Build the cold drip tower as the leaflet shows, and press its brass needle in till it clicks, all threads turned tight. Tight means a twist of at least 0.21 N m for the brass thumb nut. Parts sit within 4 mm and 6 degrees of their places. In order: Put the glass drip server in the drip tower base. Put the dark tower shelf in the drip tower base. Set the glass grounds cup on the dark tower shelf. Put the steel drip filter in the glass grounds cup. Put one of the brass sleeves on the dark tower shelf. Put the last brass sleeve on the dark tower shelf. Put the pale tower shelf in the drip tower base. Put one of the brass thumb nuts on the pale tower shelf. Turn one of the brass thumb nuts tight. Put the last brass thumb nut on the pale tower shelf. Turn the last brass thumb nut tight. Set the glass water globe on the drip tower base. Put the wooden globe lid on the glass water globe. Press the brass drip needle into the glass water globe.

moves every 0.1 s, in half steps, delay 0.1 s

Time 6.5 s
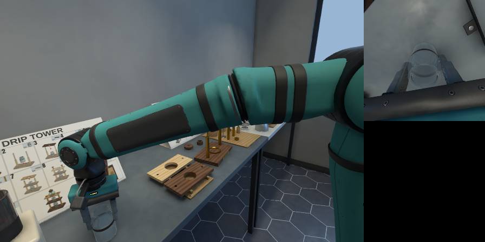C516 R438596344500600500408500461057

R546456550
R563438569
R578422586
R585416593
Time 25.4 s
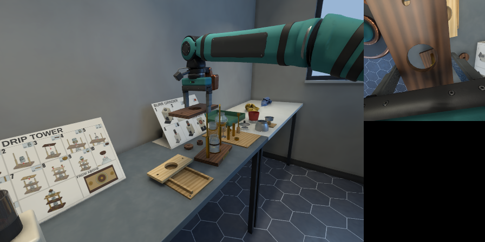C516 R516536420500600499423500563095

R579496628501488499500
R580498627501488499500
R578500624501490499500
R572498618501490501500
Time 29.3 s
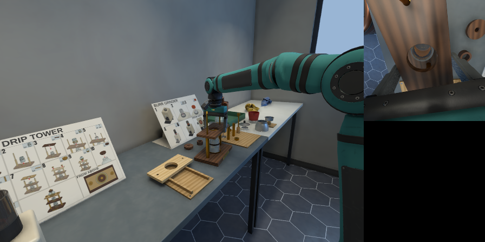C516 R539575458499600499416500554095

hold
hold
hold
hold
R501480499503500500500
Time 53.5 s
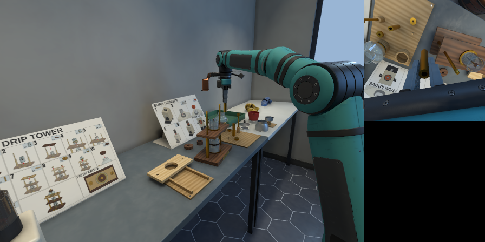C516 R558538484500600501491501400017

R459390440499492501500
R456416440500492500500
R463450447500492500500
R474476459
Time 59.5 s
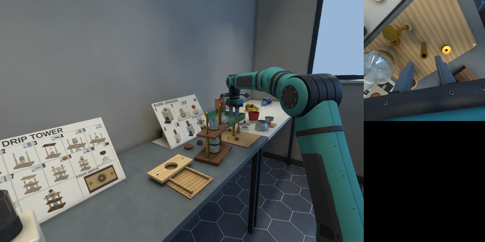C516 R579576510500600500539500408042

R501498499
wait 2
R501510499
R501528499
R503550497
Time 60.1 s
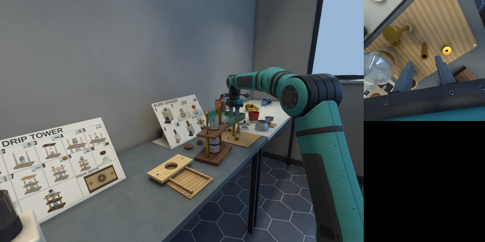C516 R579576510500600500539500408042

R502566496
R502564496
R500556497
R500544497
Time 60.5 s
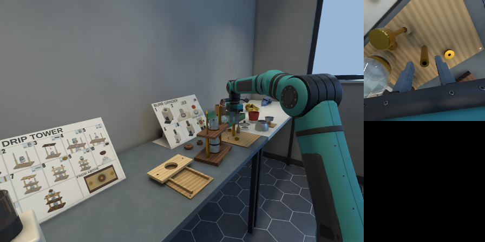C516 R580586510500600500539500408042

R500534497
R500522497
hold
hold
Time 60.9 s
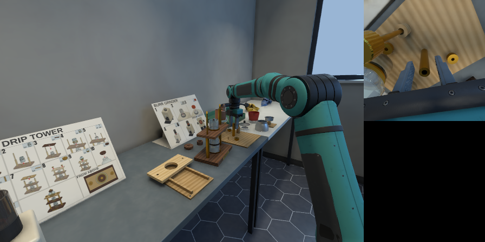C516 R580592510500600500539500408042

R500498497500498500466
hold
hold
R501498499
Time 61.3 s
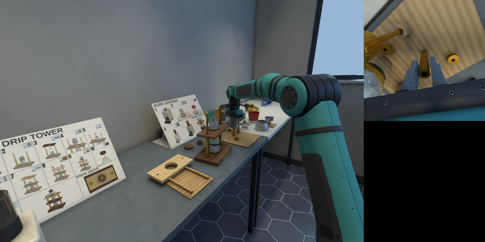C516 R580592510500600500540500408016

hold
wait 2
R500474497
R500446497
R497408494
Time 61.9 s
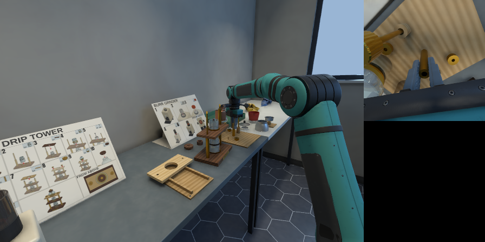C516 R580590510500600500540500408016

R495380488
R486364475
R476360462
R467360452
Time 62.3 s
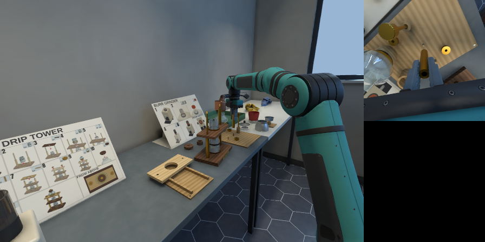C516 R578572508500600500540500408016

R462364443500498500500
R456370437
R451374428500496500500
R447380421
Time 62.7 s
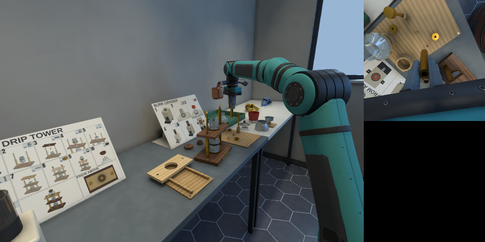C516 R571552499500600500540500409016

R442388415500496500500
R436392409
R435400405500496500500
R431406401
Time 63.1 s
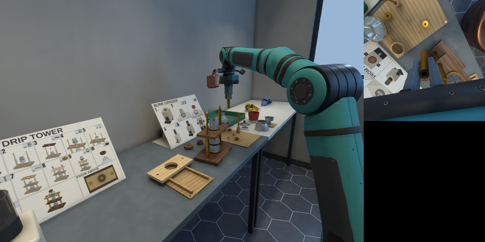C516 R562535486501600500542500409016

R428414398499496501500
R424430390499496501500
R420446386499496501500
R418462380500496500500
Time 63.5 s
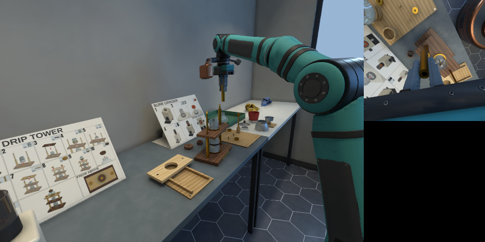C516 R550524471501600500544500410016

R415472377500496500500
R414480376501494501500
R415484377
R420486386500496503500
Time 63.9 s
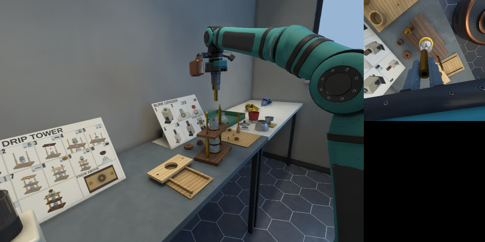C516 R537521453501600501546500411016

R428488398499496501500
R444496421
R463504444
R480506467
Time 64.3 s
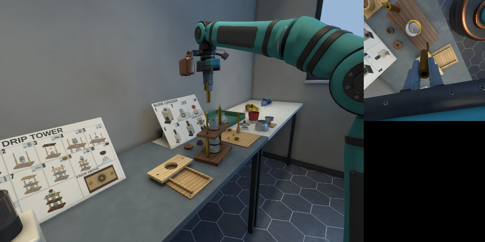C516 R527520439501600500548500412016

hold
hold
hold
R500498497
hold
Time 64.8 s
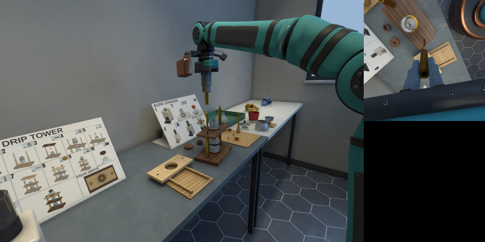C516 R526521437500600500548500412016

R500500497
R500512497
R500526497
R499534496
R500536494
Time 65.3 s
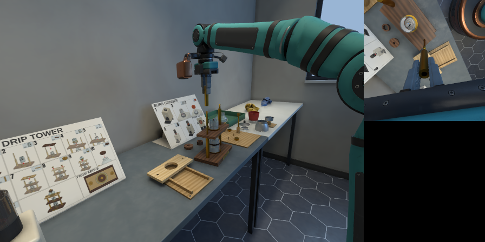C516 R526524438500600500548500412016

R500534494
R502534496
R500540497
R500548497
